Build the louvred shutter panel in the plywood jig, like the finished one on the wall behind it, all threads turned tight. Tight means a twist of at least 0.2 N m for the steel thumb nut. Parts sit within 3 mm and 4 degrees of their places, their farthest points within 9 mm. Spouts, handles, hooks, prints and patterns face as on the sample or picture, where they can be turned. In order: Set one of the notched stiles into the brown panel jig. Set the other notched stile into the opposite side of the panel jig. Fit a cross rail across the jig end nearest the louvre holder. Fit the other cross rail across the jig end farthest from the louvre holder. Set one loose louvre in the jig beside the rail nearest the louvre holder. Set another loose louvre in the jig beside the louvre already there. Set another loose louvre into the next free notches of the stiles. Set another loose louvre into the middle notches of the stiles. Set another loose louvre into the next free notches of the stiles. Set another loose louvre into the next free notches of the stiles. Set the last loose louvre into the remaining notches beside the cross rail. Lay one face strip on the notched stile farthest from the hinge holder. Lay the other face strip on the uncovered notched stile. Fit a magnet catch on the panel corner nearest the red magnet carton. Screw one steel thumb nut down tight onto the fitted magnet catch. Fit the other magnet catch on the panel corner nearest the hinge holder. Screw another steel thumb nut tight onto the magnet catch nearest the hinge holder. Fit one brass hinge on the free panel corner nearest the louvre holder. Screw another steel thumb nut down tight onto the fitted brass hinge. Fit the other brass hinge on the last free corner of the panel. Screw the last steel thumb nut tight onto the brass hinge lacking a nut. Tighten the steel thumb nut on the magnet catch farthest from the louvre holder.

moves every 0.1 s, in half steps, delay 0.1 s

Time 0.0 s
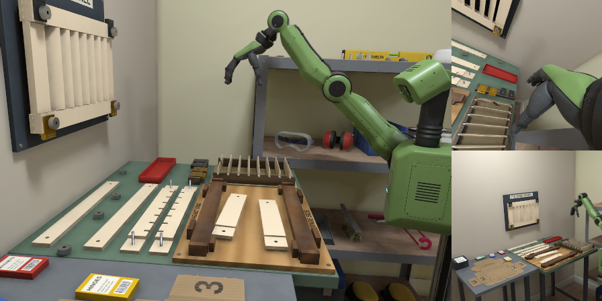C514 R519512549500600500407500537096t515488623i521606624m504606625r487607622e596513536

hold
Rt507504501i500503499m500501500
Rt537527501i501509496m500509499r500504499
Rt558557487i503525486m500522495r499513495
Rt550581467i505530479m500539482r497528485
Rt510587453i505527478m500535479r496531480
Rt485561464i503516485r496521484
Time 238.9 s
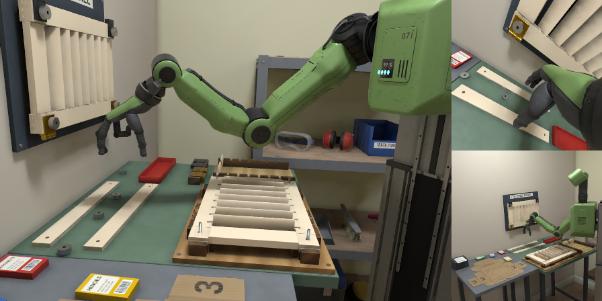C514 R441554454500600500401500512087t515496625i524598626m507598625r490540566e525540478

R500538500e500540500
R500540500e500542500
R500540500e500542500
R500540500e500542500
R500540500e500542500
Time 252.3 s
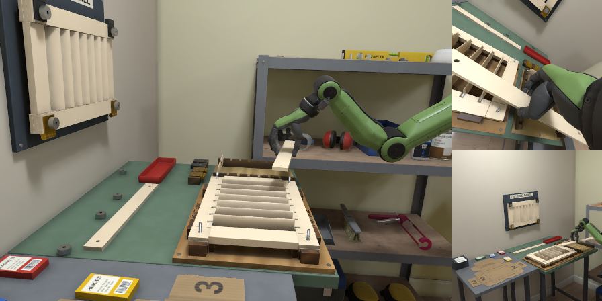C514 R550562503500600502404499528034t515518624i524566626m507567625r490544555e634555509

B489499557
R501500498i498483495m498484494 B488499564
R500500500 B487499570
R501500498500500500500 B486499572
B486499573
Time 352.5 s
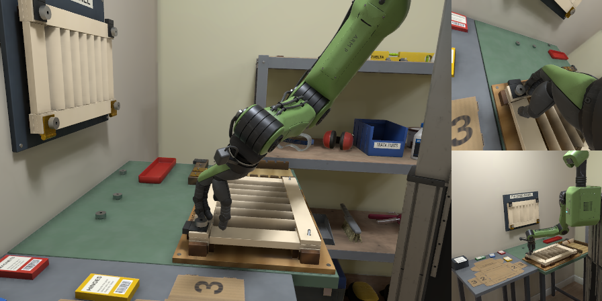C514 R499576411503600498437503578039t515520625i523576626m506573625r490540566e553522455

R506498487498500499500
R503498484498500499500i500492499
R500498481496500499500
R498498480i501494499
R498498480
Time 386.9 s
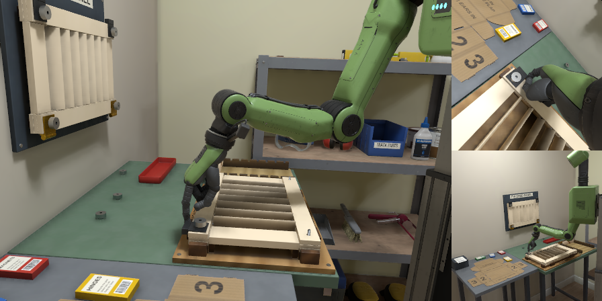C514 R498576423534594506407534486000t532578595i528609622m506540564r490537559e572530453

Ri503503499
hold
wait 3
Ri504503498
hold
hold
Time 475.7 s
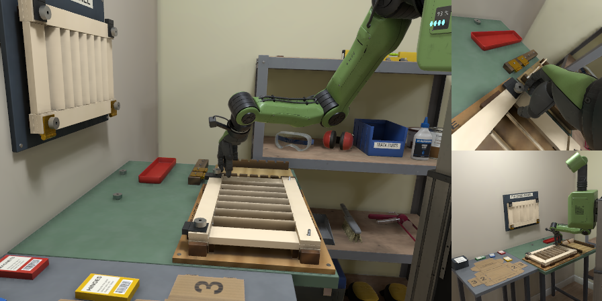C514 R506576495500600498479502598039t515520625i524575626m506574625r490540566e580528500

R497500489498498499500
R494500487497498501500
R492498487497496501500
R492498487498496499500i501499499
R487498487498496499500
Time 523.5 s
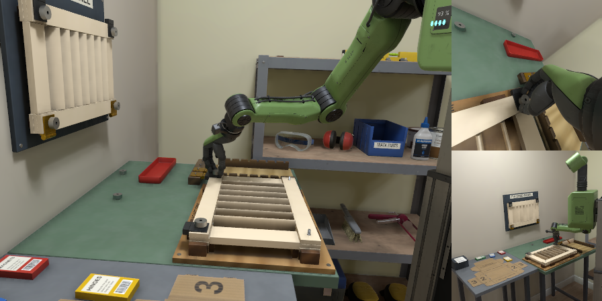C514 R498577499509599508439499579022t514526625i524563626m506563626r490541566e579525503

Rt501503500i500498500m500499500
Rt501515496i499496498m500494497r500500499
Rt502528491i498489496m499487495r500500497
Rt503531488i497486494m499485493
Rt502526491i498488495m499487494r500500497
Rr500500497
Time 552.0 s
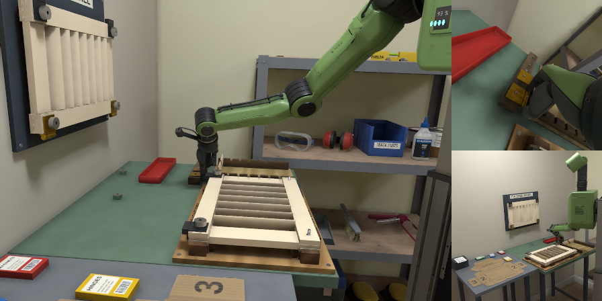C514 R488589525500600500507500600021t515521624i516571625m506544569r490541561e559521495

hold
R500498500m501500497r500501497
R500488500e500490500
R500472500m500500497e500472500
R501458498m500501498r500501499e500460500
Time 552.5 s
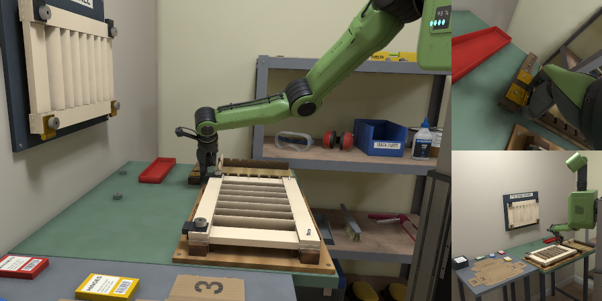C514 R488588525500600500507500600021t515521624i515571625m507544565r490541557e559520495

R501456498e500456500
R502462501e500462500
R500476500e500476500
R500492500
hold
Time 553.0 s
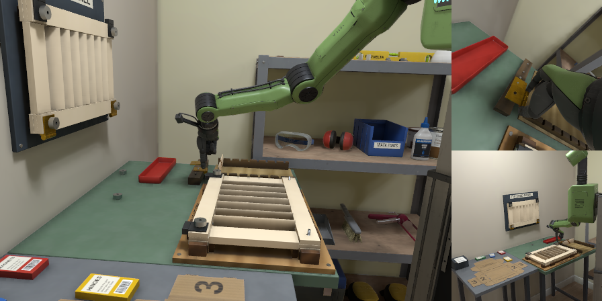C514 R488578525500600500507500600021t515522624i515571625m507545563r490542556e559510495

hold
hold
R510478495504500499500
R522456490509500499500
R546450481511498497500
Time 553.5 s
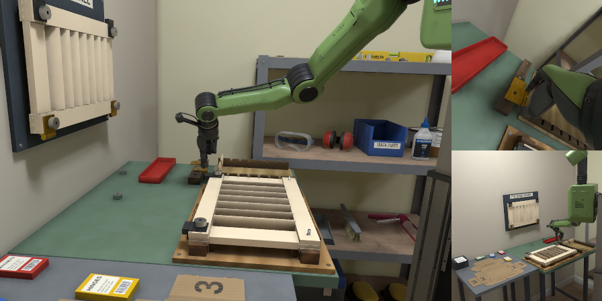C514 R489577524500600501507499600021t515521624i515571625m507545563r490542556e560510496

R565458473512498495500
R583476464510496495500
R593492458506496496500
R598500456504494495500
R599500458501494496500
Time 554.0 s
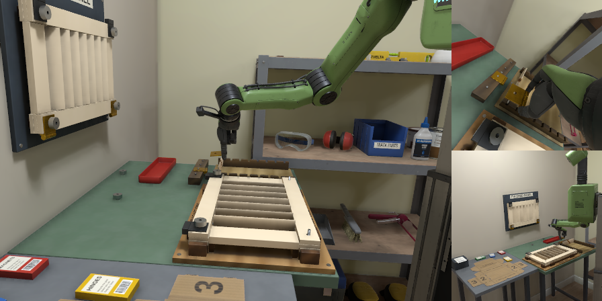C514 R507568517503599511504489599021t515521624i515571625m507545563r490542556e576513505

R599502458499494496500
R599502460497494495500
R599502460495496496500
R599504460493498496500
R600506463491500495500t503517496r500501499
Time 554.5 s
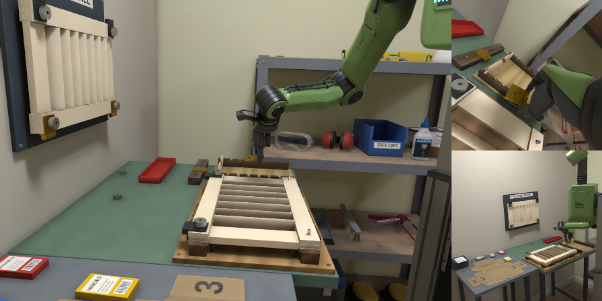C514 R534568506505599510498490599021t515521624i515571625m507545563r490542556e597512511

R598508464490502497500
R583520470489508494500
R564532477491514495500
R543534482493514496500
R527528488495508496500
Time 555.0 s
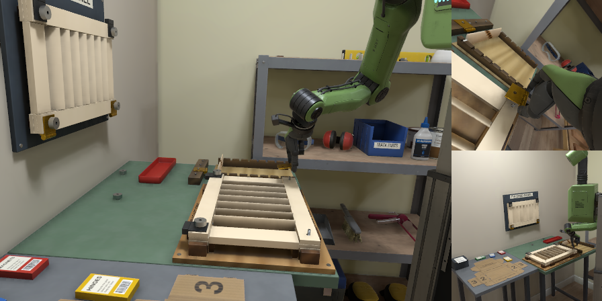C514 R558572497509600502503498600021t516522624i515571625m507545563r490543555e614511511

R513516494497504497500
hold
hold
hold
R502504494495500509500t500517496
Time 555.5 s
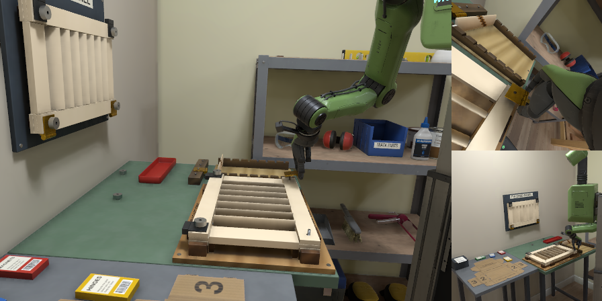C514 R562576496511599499507500600021t516522624i515571625m507545563r490543555e616513508

R502508492491502516500
R502510494
R501510498497500503500
hold
R503502499
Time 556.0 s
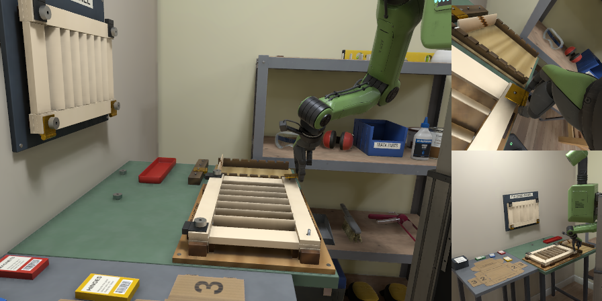C514 R562578494503600495508505600021t515522624i515571625m507545563r490543555e619511509

R502500501
hold
R497498501
R496500499
hold
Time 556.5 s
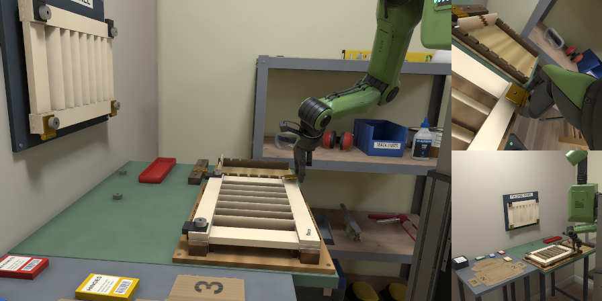C514 R562578495503600495508505600021t515522624i515571625m507545563r490543555e619511509

R499500496
R501498496
R503498497
R503502499
R500504500500500500500
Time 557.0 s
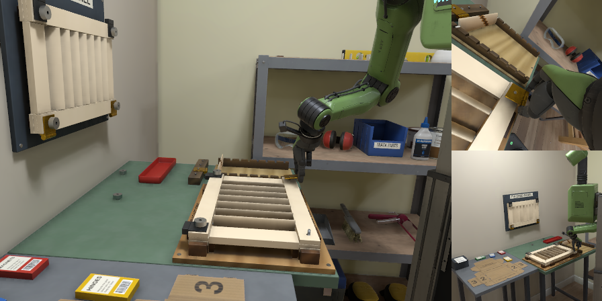C514 R561578494503600494508505600021t516522624i515571625m507545563r490543555e619511509

R500504500
hold
hold
hold
R500502500499500502500
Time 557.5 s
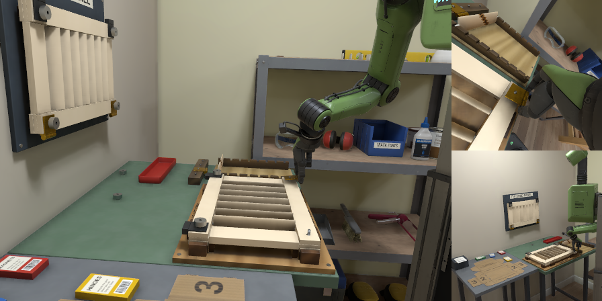C514 R561579494504600494508506600021t516522624i515571625m507545563r490543555e619512509

R500506500496500505500
R501508503496498505500
R501506503496498505500
R500504500
hold
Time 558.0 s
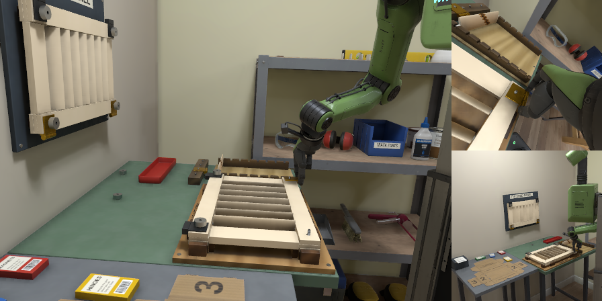C514 R561581495500600492507508599021t515522624i515571625m507545563r490543555e621510510

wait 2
Rt500508498i501491498
Rt499500500i500499500
Rt500499500i500502500
Rt500498500i500503500
Rt500497500i500504500
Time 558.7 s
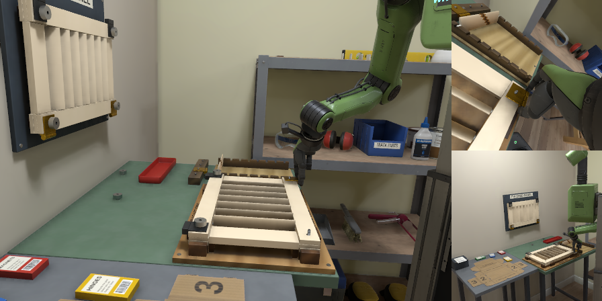C514 R561581494500600492507508599023t515520624i515573626m507545563r490543555e621510510

Rt500497500
Rm500499502r500499502
Ri500501500m500499506r500498506
Ri500501500r500497506
Rm500500506r500498506
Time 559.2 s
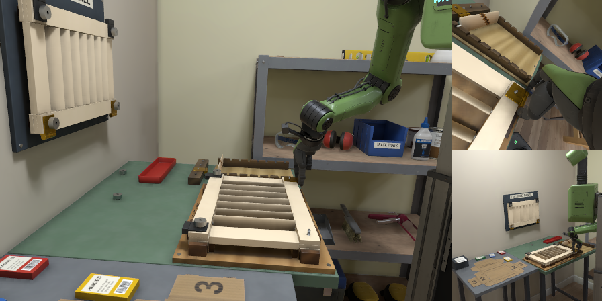C514 R561581494500600492507508599028t515517624i515576626m507544566r490542558e621510510

Rm500500505r500499505
Rm500500504
Rm499500503r500500502
Rr500500501
R501500503m500500501
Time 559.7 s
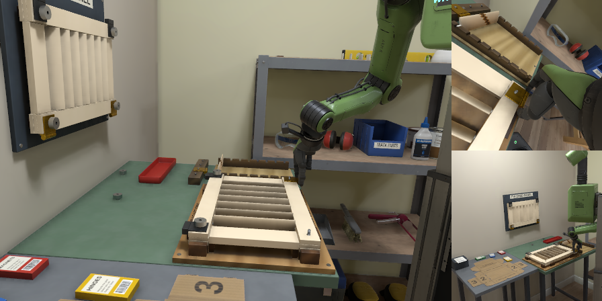C514 R561581494500600492507508599028t515517624i515577625m506543574r490540565e621510510

R501500504502500501500
R500500506
hold
R501498504
hold
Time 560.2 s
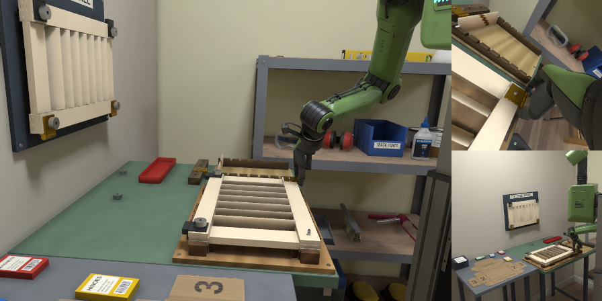C514 R561581495499600492507508599029t515517624i515577625m506543574r490540566e621510510

R499500502
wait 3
R501500498
R499500496
R500498494
R501498492498500499500
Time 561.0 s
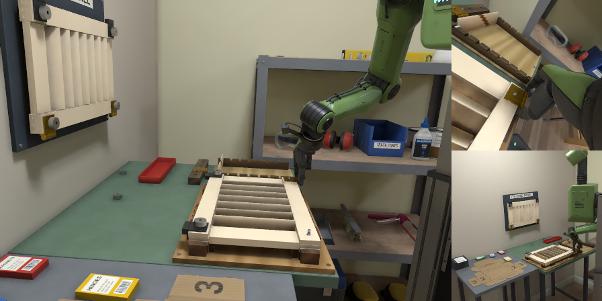C514 R561581496499600492507508599029t515516624i515577625m506543574r490540566e621510510

R501500492
R500500494
R499500496
hold
hold
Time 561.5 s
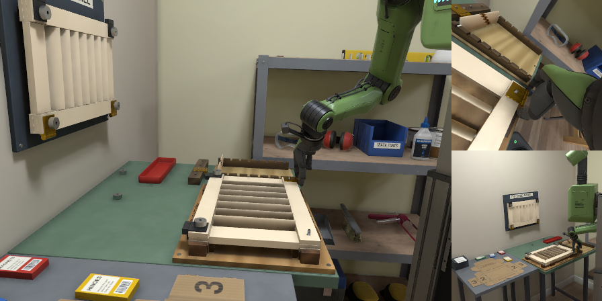C514 R561581494500600491507509599029t515516624i515577626m506543574r490540566e621510510

hold
R501496503
R501492504502500501500
R501478504504500501500
R499468502506500502500
R500476500
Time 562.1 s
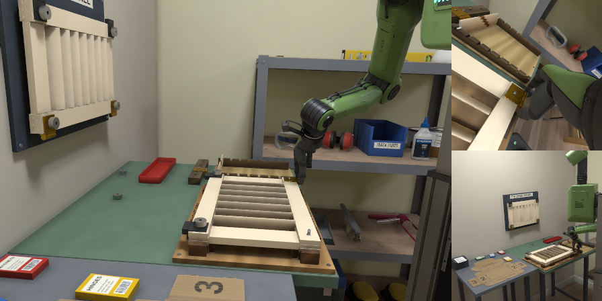C514 R561578495499600493507507600029t515516624i515577626m506543574r490540566e621509511

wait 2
R500500500
hold
Rt500497501i500504501m500500504
Rt500488502i503513502m499505522
Rt500479501i505519501m498527543
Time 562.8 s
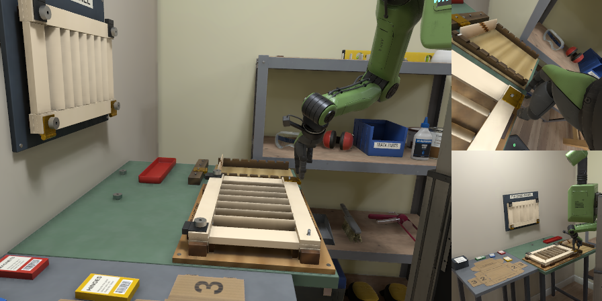C514 R561575495499600494507506600032t515515625i515580626m506543577r490540566e620509512

Rt500477498i506522498m498552544
Rt500483497i506515497m498551526
Rm503534507
Rm502518500
hold
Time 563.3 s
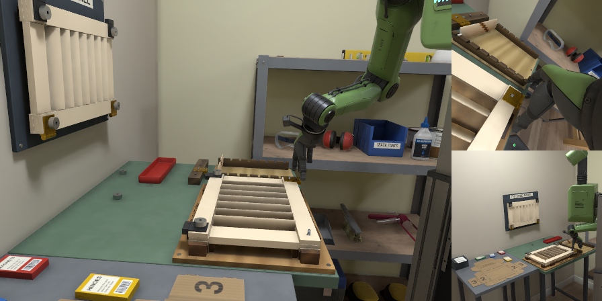C514 R561575495499600494507506600096t515488623i523605624m505600625r490540566e620509512

hold
R478482495502492501500t500509501i500496501m500495500
R454464492504484501500t500517501i500489501m500488500
R430454488504476499500i500487501m500488500
R414450487504472499500t500513500i500489500m501488500
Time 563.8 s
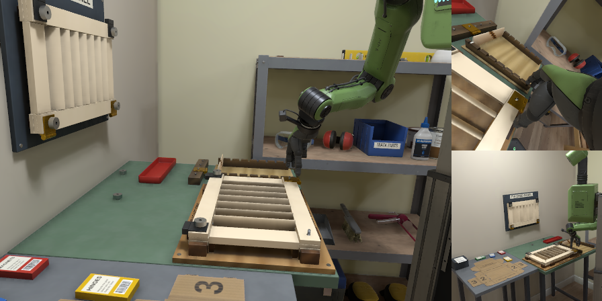C514 R555570494499600496499504600082t515500624i524597626m506598625r490540566e617509512

R404450484506472500500t500514500i500489500m501488500
R402452485504474499500t500515500i500489500m500488500
R402454485504474501500t500513500i500489500m500488500
R404454486504476501500t500503500i500489500m500488500
R404454486504478499500t500502500i500490500m500495500
